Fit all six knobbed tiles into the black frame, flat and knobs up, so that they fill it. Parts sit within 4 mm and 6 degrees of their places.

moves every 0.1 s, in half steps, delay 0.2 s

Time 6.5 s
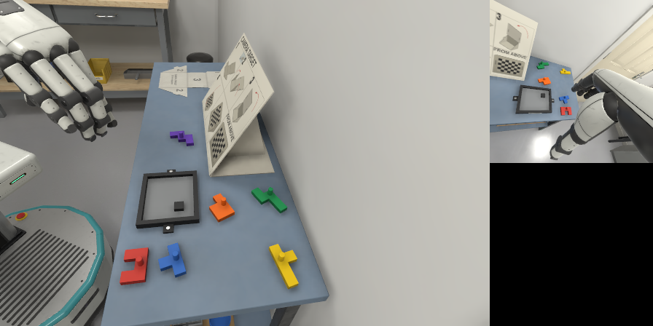C542 R424567354500600499593499463136t521485675i530648677m506649678r482650673l460647646e290511380

hold
R499498498 B505497500
B516491500
R501500496 B529483499
B538478499
B539477500
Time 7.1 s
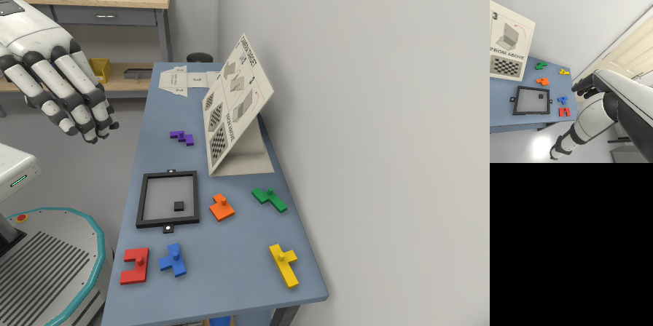C542 R427567350501600499593499462136t521484675i530648677m506649678r482650673l460647646e292511378

B532482500
B520489499
hold
hold
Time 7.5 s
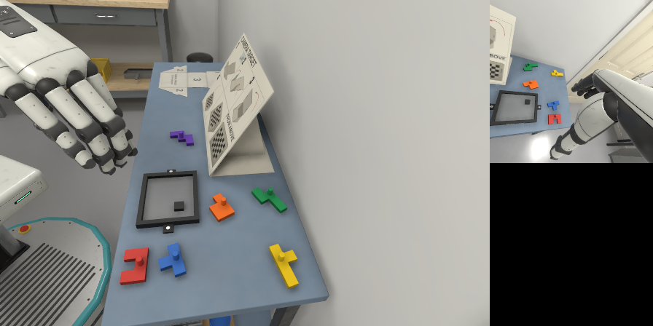C542 R439567335500600500593500462136t521484675i530648677m506649678r482650673l460647646e303511363

hold
hold
hold
hold
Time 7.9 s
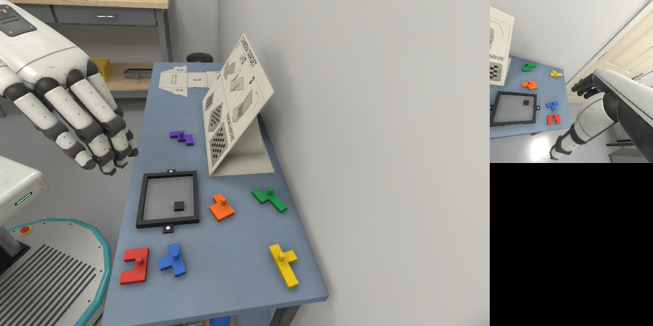C542 R439567335500600499593499462136t521484675i530648677m506649678r482650673l460647646e304511362

hold
Rm500499500
Ri498500500m500483501r500491501l500499501
Ri495500500m500438481r500454496l502475509
Ri493500499m502419447r502414462l507431500
Ri494500499m503439436r503424433l510412463
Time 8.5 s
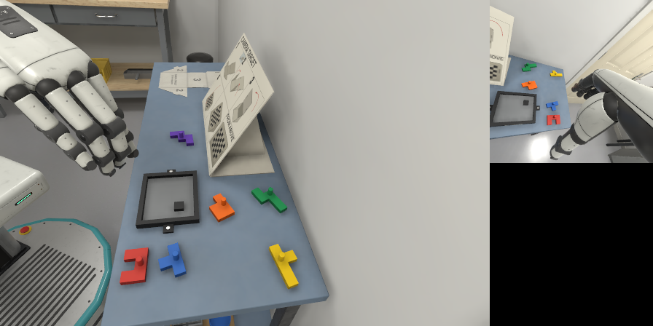C542 R439567335500600499593499462136t521485675i529649677m506638678r482643673l460645647e305511362

Rm503476454r503460430l507441435
Rm501495482l502480443
Rm501498491l500500473
Rm500500494r500500497l501500496
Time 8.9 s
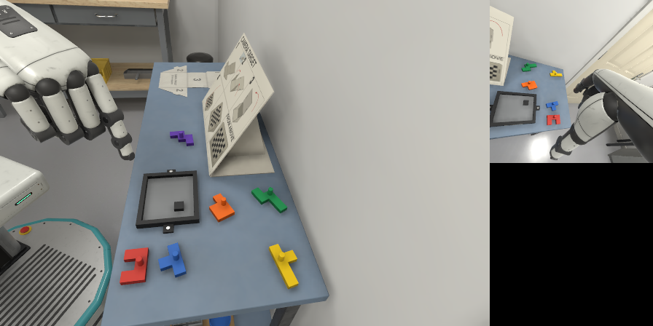C542 R439567335500600499593499462100t521484675i522648676m509562613r485557602l470554601e305511362

Rr500500498l501500497
hold
Rt500501501i500495502
R500502500t500506501i500486502
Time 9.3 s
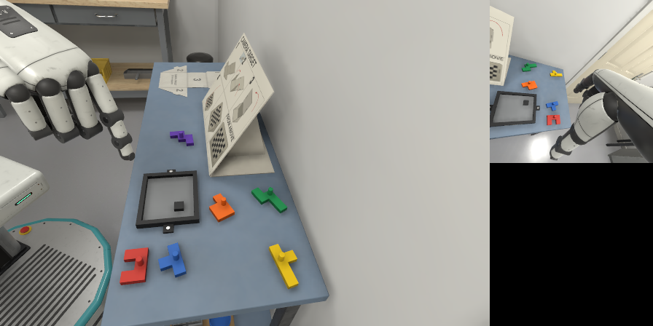C542 R439567335500600499593499462100t521484675i522648676m509562606r486557594l470555587e305511362

R500506500t500512502i500482502
R504514499t500514501
R510522497i500490500
R515532495i500489500
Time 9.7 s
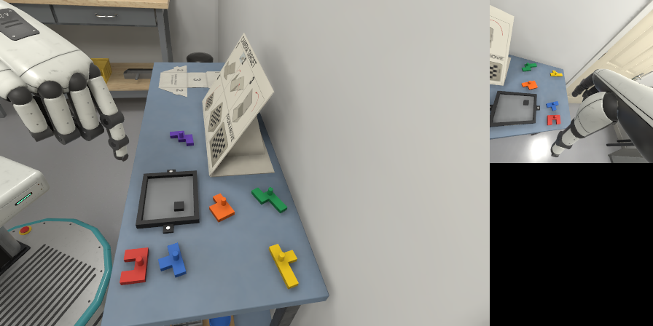C542 R439568335500600499593499462083t521492677i522632678m509562606r486557594l470555585e305511362

R522538496t500504499i500489500
R534544494t500509500i500489500
R546548493t500511500i500489500
R570552490t500510500i500489500
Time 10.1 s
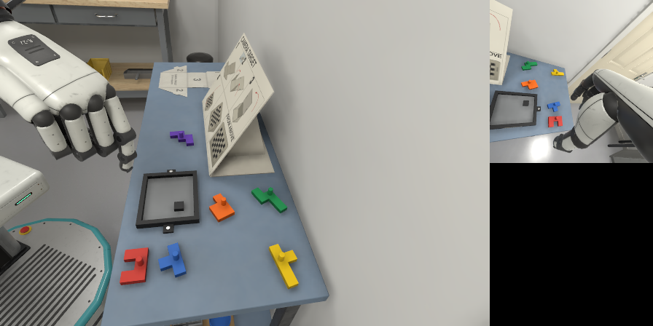C542 R443575334500600500593500462067t522502677i522619678m509562606r486557594l470555585e308511361

R598556486499498498500t500510500i500488500
R618558482t500510500i500488500
R626560482501498498500t500510500i500487500
R630558482t500510500i500487500
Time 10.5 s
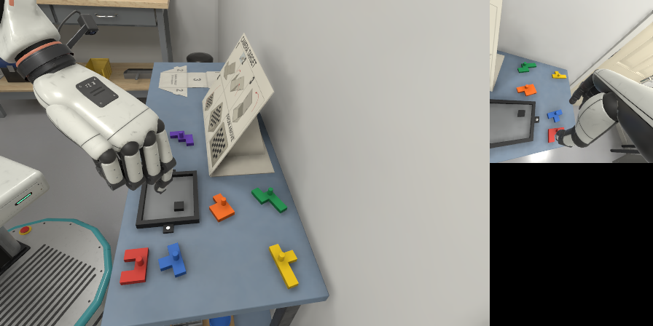C542 R461587331499600499593501463047t522515677i522604678m509562606r486557594l470555585e324511358

R630558480t500511500i500488500
R626554482t500512500i500493500
R618550484498498494500t500512500i500496500
R613544486t500512500
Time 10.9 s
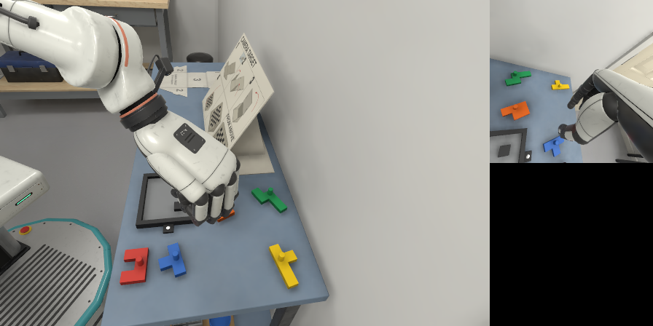C542 R489601327498600500593502464026t522528677i522589679m509562606r486557594l470555585e354519353

R608540485t500512500
R598538486t500505499i501494498m500500499r500500499l500500499
R581540486i500499499m500500499r499500500
R562542490501498496500t499503500i499501500m500499500r500500501
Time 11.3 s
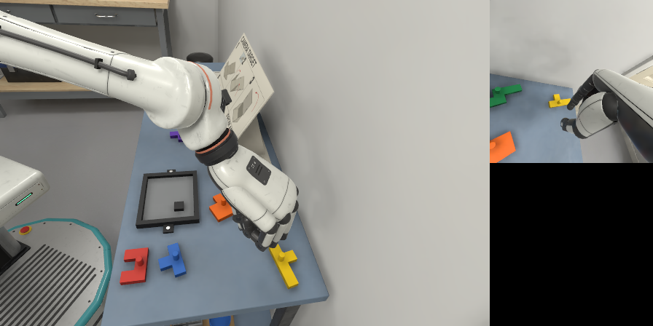C542 R514611324498600500594502465010t522543677i522587679m509562606r486557594l470555585e378535349

R540536494i499503501m500500501r500500501
R520528496t500503500
R508514498
R499508498
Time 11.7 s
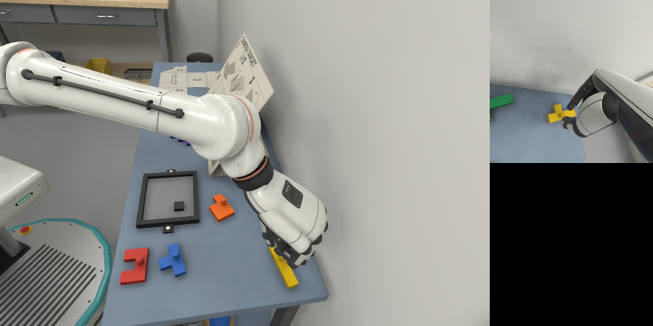C542 R526620322498600501594502466006t521546677i522586678m509562606r486557594l470555584e391552347

hold
hold
hold
hold
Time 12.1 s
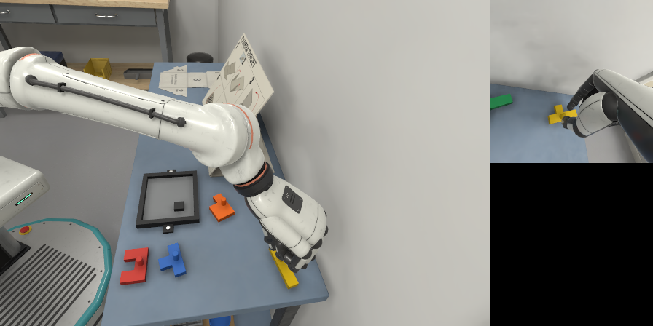C542 R526622322499600500594501466006t521547676i522586678m509562606r486557594l470555584e392553347

hold
hold
R498496499
R496494499
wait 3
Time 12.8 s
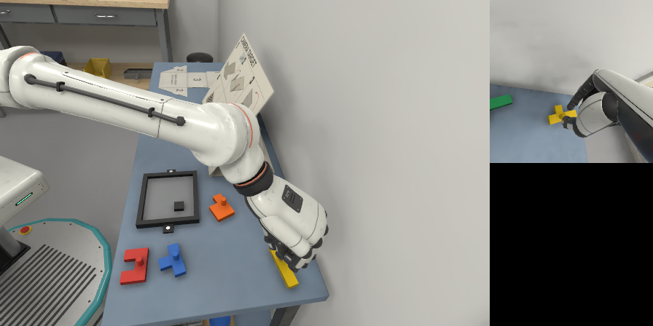C542 R526622322500600500594500466006t521547676i522586678m509562606r486557594l470555584e391552347

R499506498
R499514498
R498522499
R498524499499500498500
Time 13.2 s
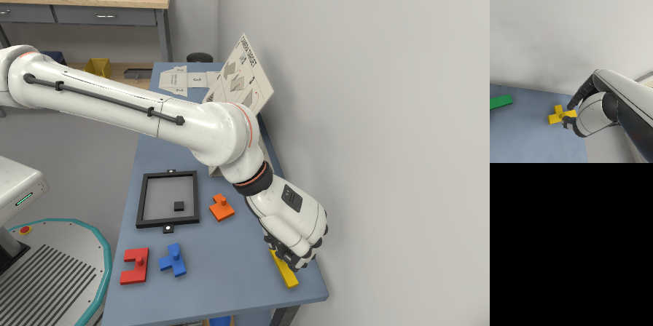C542 R526622322500600500594500466006t521547676i522586678m509562606r486557594l470555584e392552347

R498522499
R498516501
R498508501
hold
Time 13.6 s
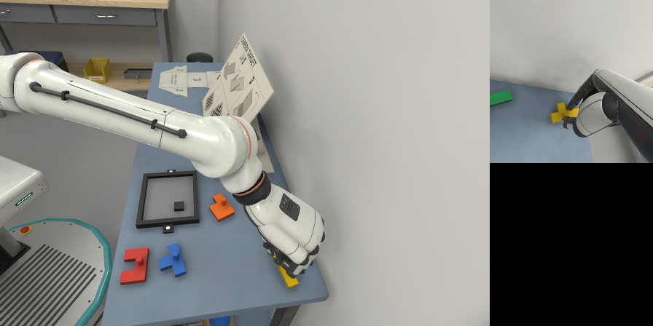C542 R526628321500600500594500466006t521547676i522586678m509562606r486557594l470555584e392553346

hold
Rt500502500i500496500
Rt500504500i501494500
Ri501494500
Rt500504500i501494500
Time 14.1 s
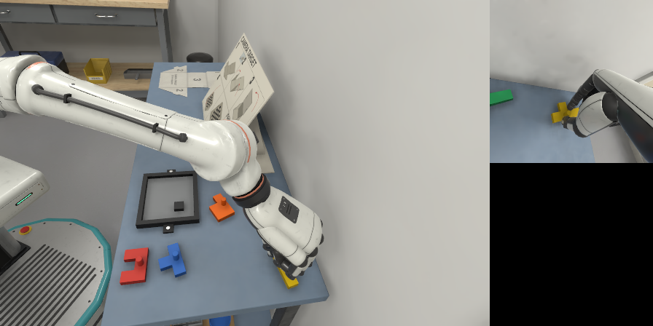C542 R526629322500600500594500466005t521547676i522585678m509562606r486557594l470555584e392553347

Rt500502499i500496498m500500499
Rt501509497i502490496m500500496r500501497l501501498
Rt502516494i503484493m500499495r500500496l501501496
Rt502518494i503483494m500500495r500500496
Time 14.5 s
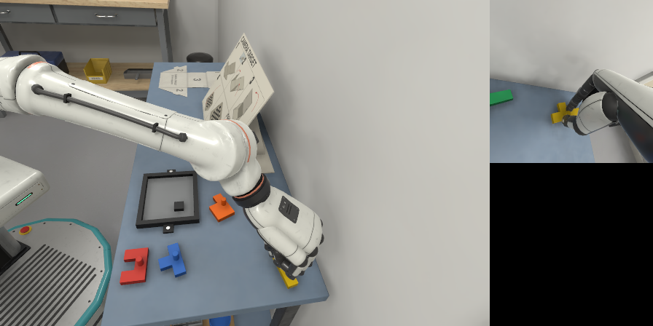C542 R526629322500600500594500466001t521549677i523580679m509562606r486557594l470555584e392553347

R498496499m500500495r500500496l501501496
R494486500m500500496r500500496l501501497
R490474503500496500500m500500496r500500496l501501497
R478458509500488500500m500500496r500501496l500501497
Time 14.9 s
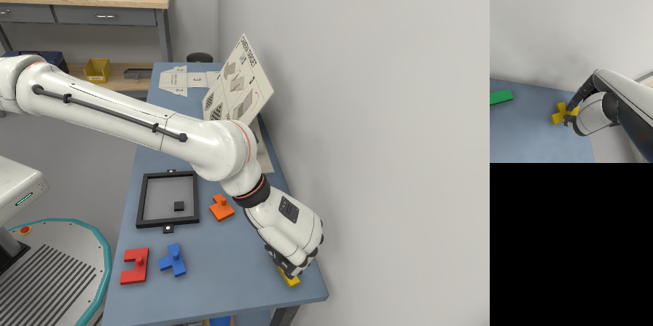C542 R526629322500600500594500466000t521551676i523579678m509562600r486557589l470556580e392553347

R462452513500478500500
R442448521500466500500m500500496r500501496l500501497
R422454527500456500500m500500496r499501496l500501497
R413468532502450501500
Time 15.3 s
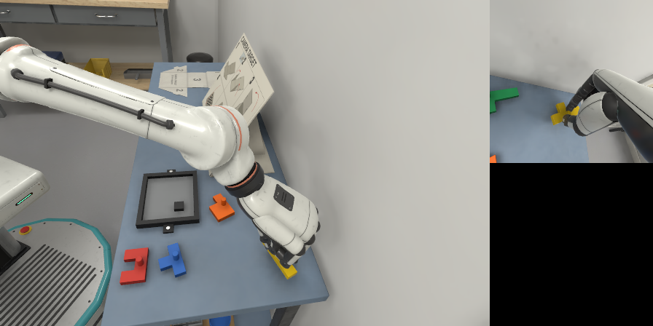C542 R522622324500600500597499474000t521551676i523579678m509562595r486558584l470558576e387546347

R414482534502450501500m500501497r499502498l500501498
R414494534503450503500
R408496535505446503500
R404498537505444503500m500501499r500502499
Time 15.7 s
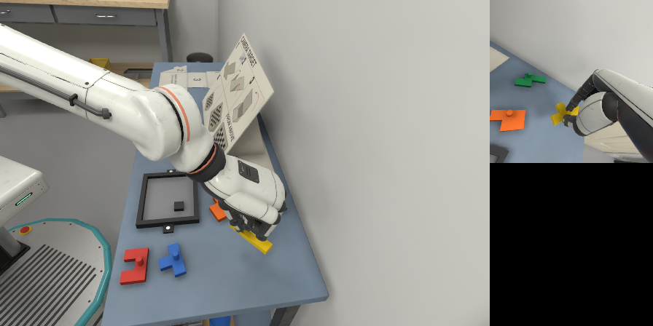C542 R505615331501600498600499509000t521551676i523579678m509563591r486559581l469559573e373531347

R401498538503442503500
R395500541503438503500
R394504542504436505500
R405512538504442505500
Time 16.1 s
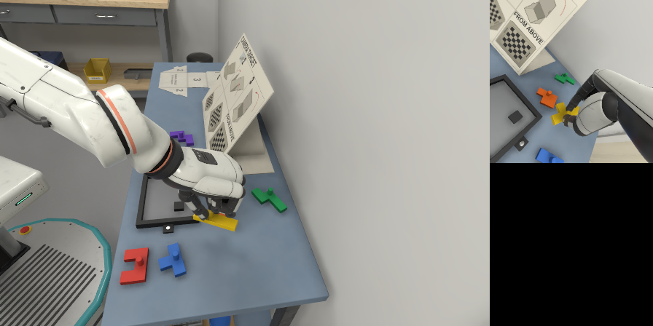C542 R485615339502600498587499549000t521551676i523579678m509564589r486561580l469560572e362523347

R422522531504452505500
R446530520504468505500
R468532512504482505500
R485524505
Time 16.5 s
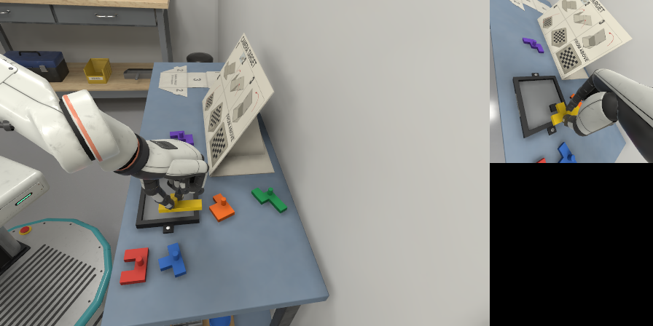C542 R466617347502600499559500580000t521551676i523579678m509564589r486561580l469560572e355520348

R494518502501498504500t504517495
hold
hold
hold
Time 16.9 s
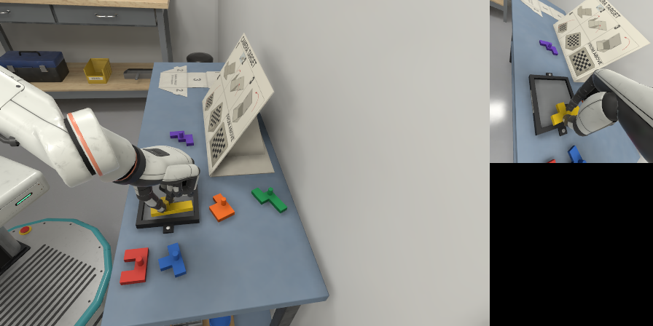C542 R461623349500600500553500585000t521551676i523579678m509564589r486561580l469560572e357521347

hold
R498498499500502500500
R497500497503510497500
R495500497507516494500
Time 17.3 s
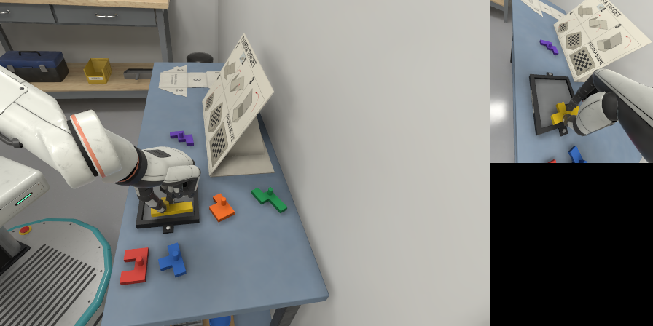C542 R462623349500600500553500585000t522551676i523579678m509564589r486561580l469560572e357521347

R495502497505514494500
R498506499501508498500
R498508501
R498508501
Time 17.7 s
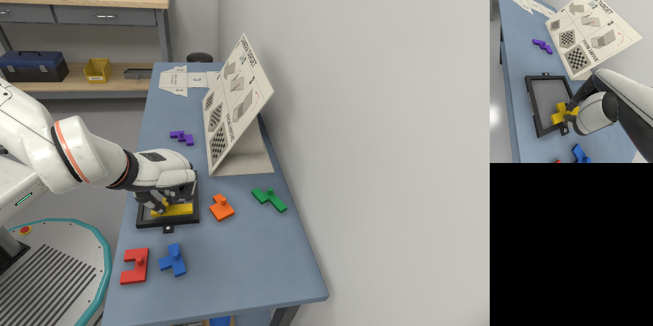C542 R461624349503600503560496580000t522551676i523579678m509564589r486561580l469560572e354519347

R498508499
R498506499
R498506499
R500504500
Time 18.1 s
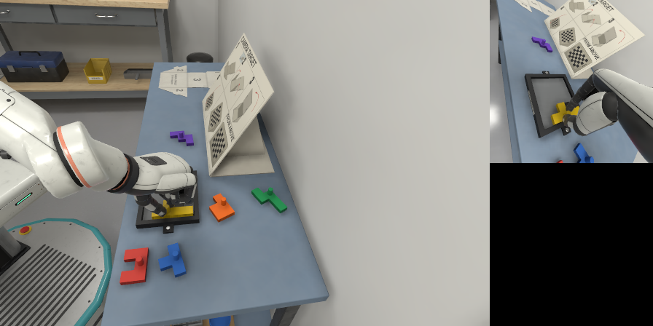C542 R461626349503600503561496579000t522551676i523579678m509564589r486561580l469560572e355520347

R500504500
R499504498
hold
hold
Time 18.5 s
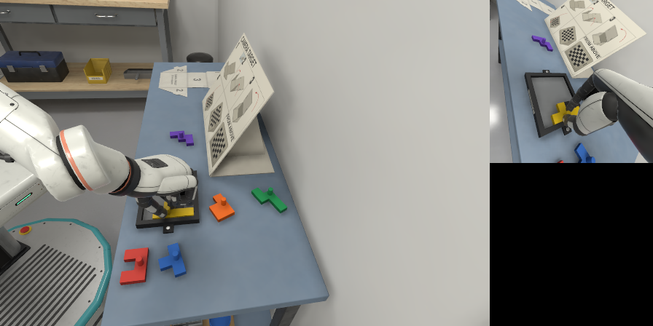C542 R462628349503600503561496579000t522551676i523579678m509564589r486561580l469560572e356520347

Rt503512496i502487495
Rt501504499i501496499
Rt500499500i500501500
Rt500499500i500501500
Rt500498500i499501500
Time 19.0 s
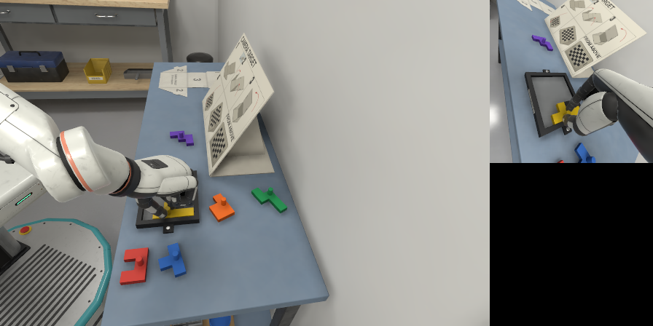C542 R462628349503600503561496579000t522551676i523580678m509564589r486561580l469560572e356520347

Rt500498500i499502500
Rt500497500
Rt500499500i500502499
Rt500501500
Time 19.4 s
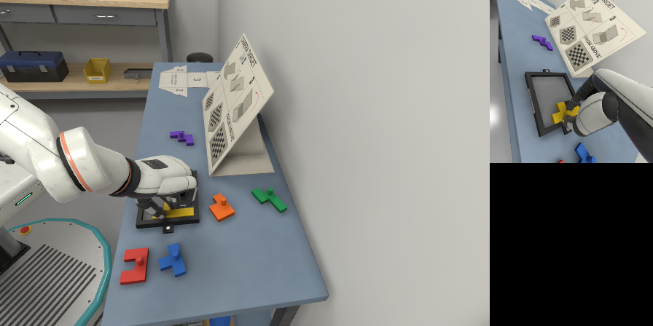C542 R462628349503600503561496579003t522549676i523582678m509564589r486561580l469560572e356520347

Ri500501500m500500501r500500501l500500501
R498496501t500500501i499502500m500501505r500500504l500499502
R498490501t500499500m500498509r500499506l501497507
R498480501t500499500m500498511r500497510l501498505
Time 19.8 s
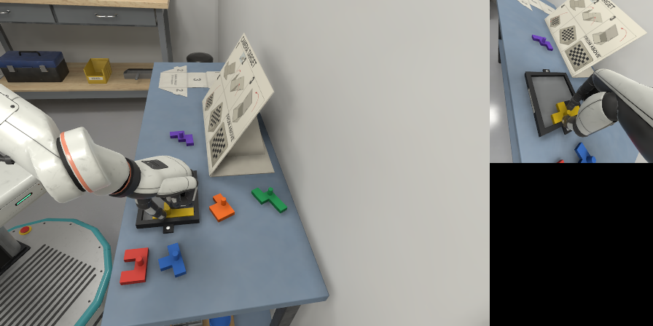C542 R462628349503600503561496579004t522549676i523584678m509564590r486561580l469560573e356520347

R497468497t500499500i500501500m500499506l501498507
R495462491m499500503r500499503l501499506
R493462475498498501500m499500503r500500503l501498504
R486468454499496502500l500500502
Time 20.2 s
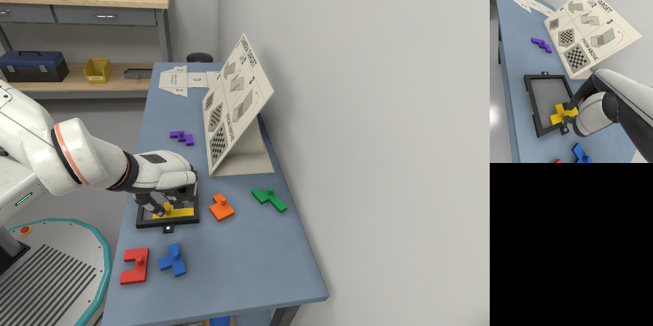C542 R462623348503600503561496579006t521547676i522586678m509563600r486558590l469556580e354520347

R479482423499492502500m500500503l500500502
R472496400499490502500m500500503r500499502
R471508396497490505500
R473510410497492505500
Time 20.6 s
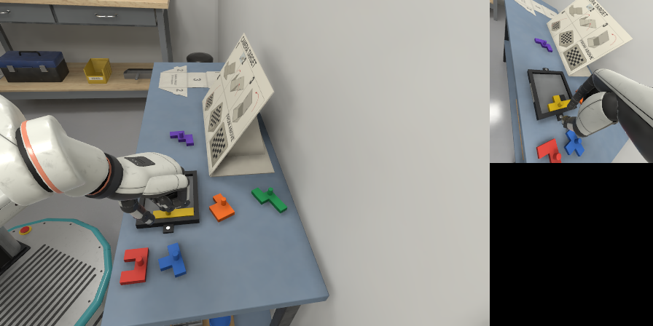C542 R458618336502600501557497582006t521547677i523586678m509562603r486558593l469556584e353519345

R482512439
R490512465499496502500
R494510485
R496506495
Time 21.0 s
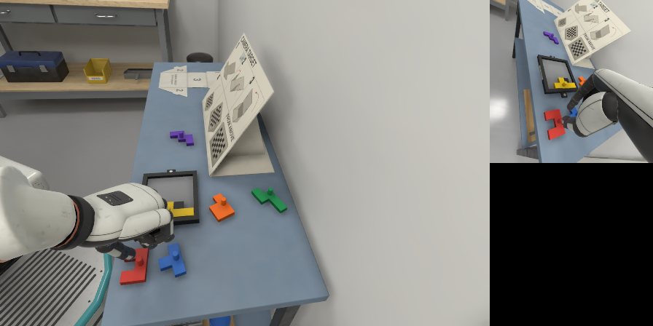C542 R453620319501600501553499585006t521547677i522586678m509562605r486557594l469556585e355522338

R498502501
hold
hold
R498506499
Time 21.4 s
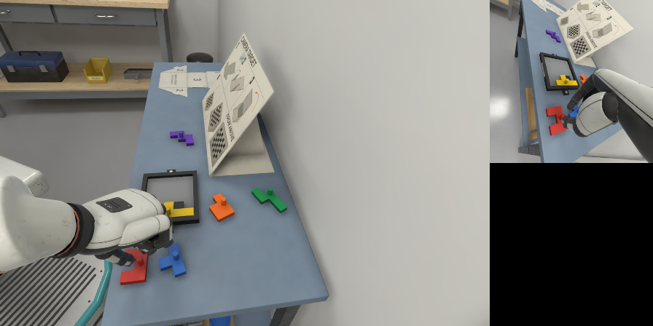C542 R453622318500600500552500585006t521547677i522586678m509562605r486557594l469556585e357523336

R498514499
R498524499
R498526499
R498524499
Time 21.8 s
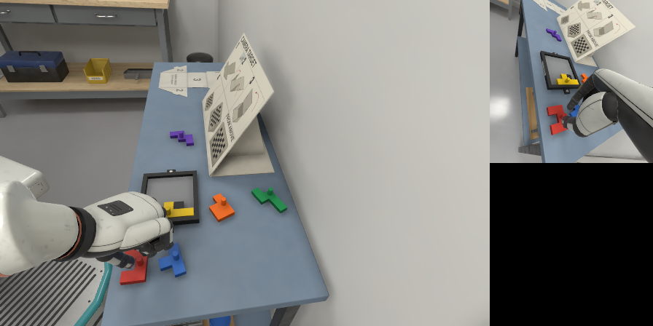C542 R453624318500600500553500585006t521547677i522586678m509562605r486557594l469556585e357523336

R498518501
hold
R498502501
hold
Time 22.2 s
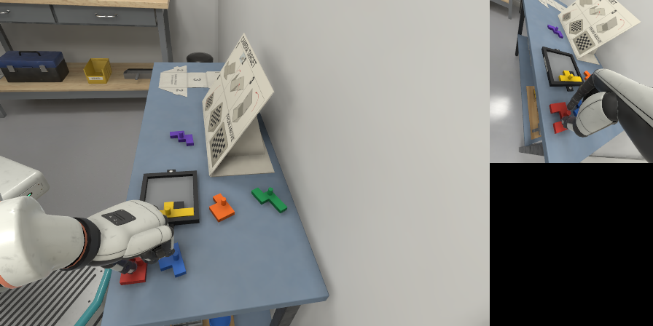C542 R453629318500600500552500585006t521547677i522586678m509562605r486557594l469556585e359525335

hold
Rt500505500i500497500
hold
Rt500505500i500497500
Rt500504500i500496500
Rt500499500
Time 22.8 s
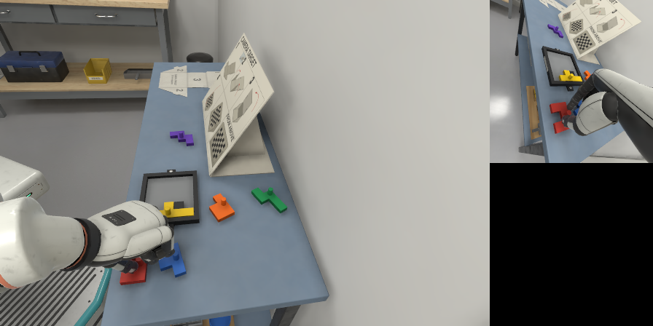C542 R453629318500600500552500585002t522550677i523584678m509562605r486557594l469556585e359525335

Rt500505498i500495498m500500499r500500499l501500499
Rt501513496i502489496m500499495r500500496l501500496
Rt502520493i503485494
R498492501m500500495r500500496l501501496
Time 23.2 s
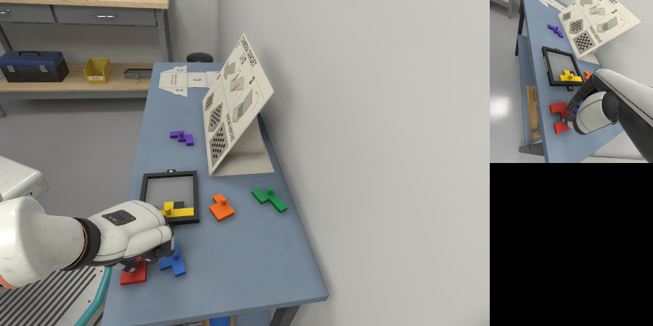C542 R453629318500600500552500585000t521551676i523582678m509562605r486557593l470556584e359525335

R498482501t502518494i502484494m500500495r500500496l501501496
R498470501499502498500r500500496
R499458502500506500500m500500496r500501496l500501497
R497450509500514500500m500500496r500501496l500501497
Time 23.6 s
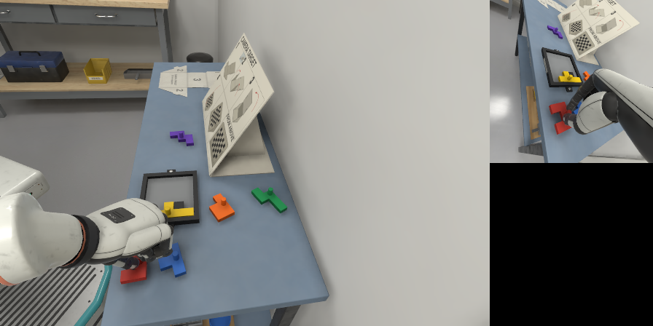C542 R453627318500600500553500585000t521554676i523582677m509562598r486557588l470557579e358524336

R496450516500526500500
R494460523500538500500m500500496r499501496l500501497
R495472531500550500500m500500496l500501497
R494486535500556500500
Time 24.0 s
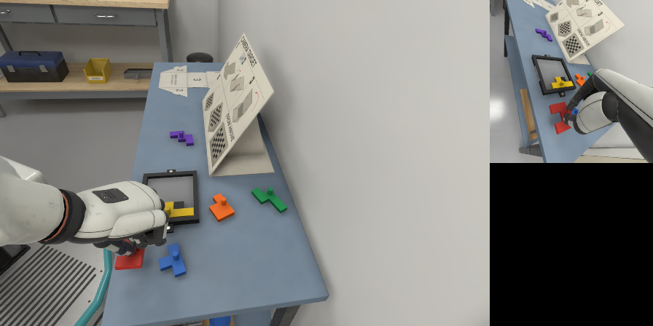C542 R453617320500600500565500576000t521554676i523582677m509562594r487558583l470558575e352520339

R492494536498558501500m500501497r500502498l500501498
R491498534498556499500
R493498531499552496500
R493498527499546498500r499502499
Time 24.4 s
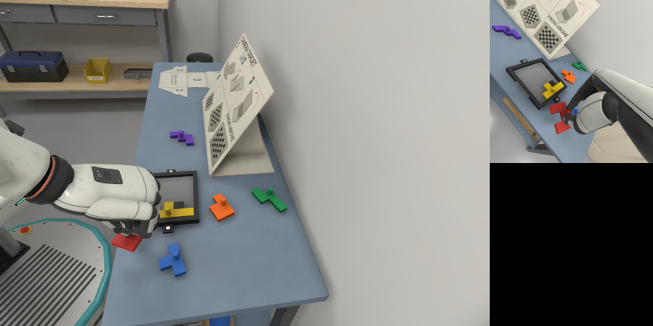C542 R452615327499600501591501542000t521554676i523582677m509563590r486559580l469559572e339514349

R495498524498542499500
R495500524498538499500
R494500523498534501500
R496498520498532501500
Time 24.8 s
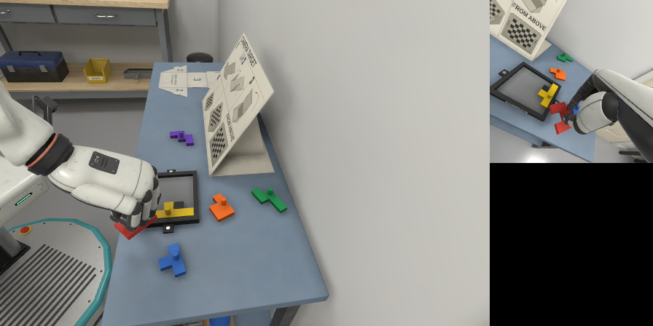C542 R451615333500600501600500509000t521554676i523582677m509564589r485561579l469560572e329511355

R497496520498532499500
R495498518498532501500
R495500518498530501500
R495500518500530500500
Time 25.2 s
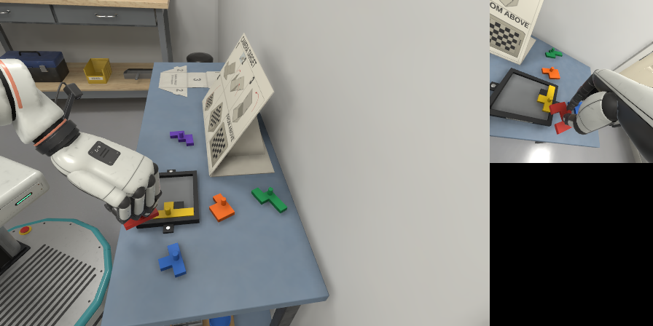C542 R450615338500600500599500484000t521554676i523582677m509564589r485561579l469560572e324511358

R496500520500532500500
R496498522498536501500
R496498522498540501500
R497498524498544501500
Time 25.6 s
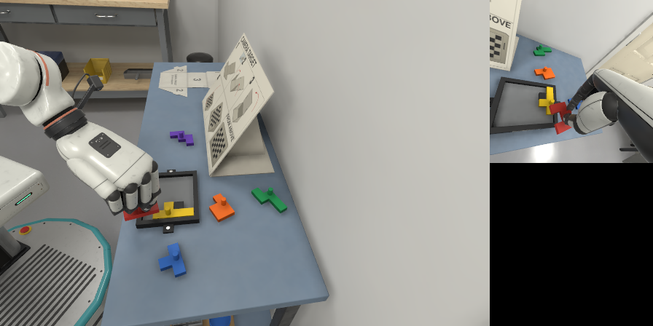C542 R450615342501600501592500461000t521554676i523582677m509564589r485561579l469560572e322511359

R495500526499548502500
R495500531499554502500
R494500535498560501500
R495500539499564502500
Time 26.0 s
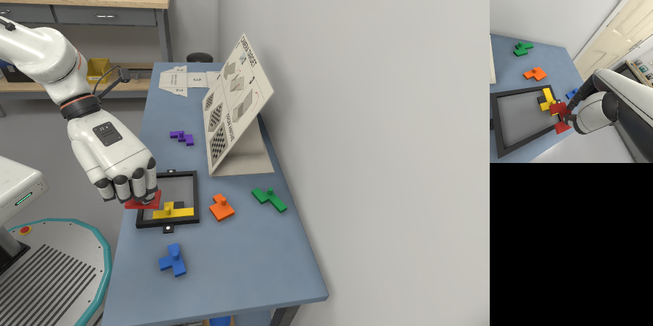C542 R449615348501600500573500431000t521554676i523582677m509564589r485561579l469560572e325511360

R493502540501566502500
R493502540501566502500
R493502540501566504500
R493502540501568504500
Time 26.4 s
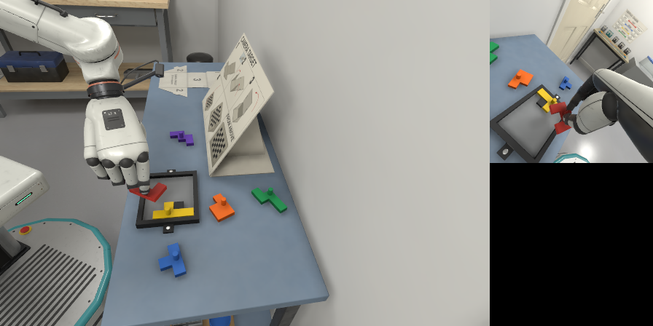C542 R448614356503600499532499405000t521554676i523582677m509564589r485561579l469560572e336512364

R491502540501568504500
R491504540501564504500
R492506538503560503500t504517494
R495512531503550503500
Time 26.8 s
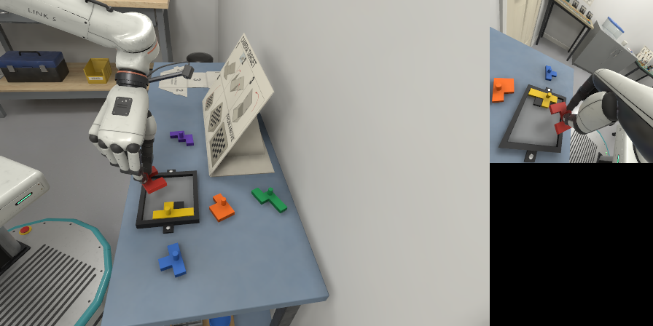C542 R447614365503600498482499402000t521554676i523582677m509564589r485561579l469560572e351518370

R494522521503536503500
R495528512503524503500
R495530506502512501500
R497528503502504501500
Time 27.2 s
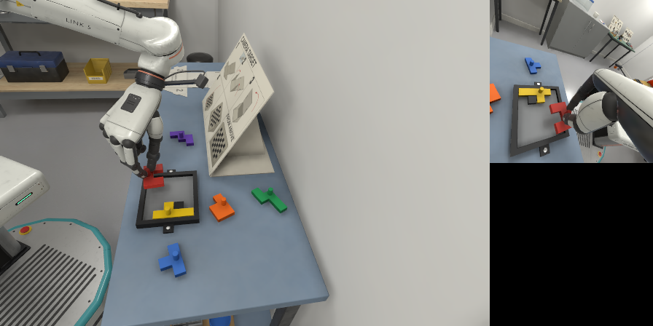C542 R446618370501600498450499413000t522554676i523582677m509564589r485561579l469560572e362524374

R496520501
R498510499
hold
hold
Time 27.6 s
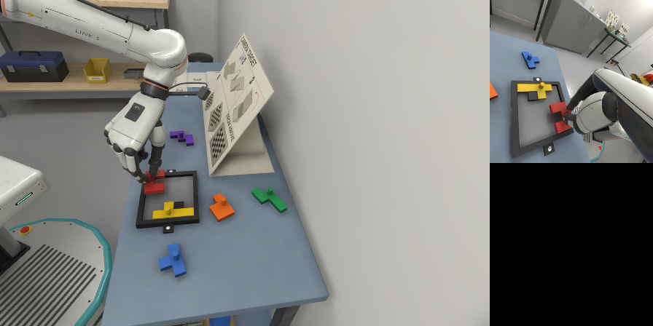C542 R446623371500600499447499415000t522554676i523582677m509564589r485561579l469560572e365526375

hold
R498498501498502499500
R499500502495506497500
R499502504496506499500
R499504502496504501500
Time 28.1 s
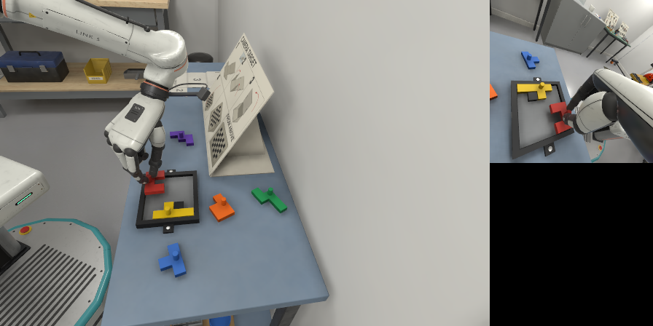C542 R446624371501600498446499416000t522554676i523582677m509564589r485561579l469560572e365526375

R498506499498502501500
R498508499
R498508499
R498508499
